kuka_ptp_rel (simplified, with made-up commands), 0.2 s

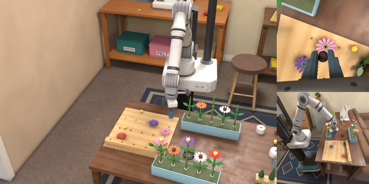R joints 4 28 111 0 41 -111, 549 -32 129, -1 0 -100, 96 29 -1, 17. Torso joints 521. Base. Camera 1943 80 1279, -80 -16 -58, -18 98 -3

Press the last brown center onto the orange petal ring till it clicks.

PTP_REL {A1 -4.52, A2 -2.62, A3 -0.04, A4 -0.21, A5 2.52, A6 9.72}
GRIP(7.8)
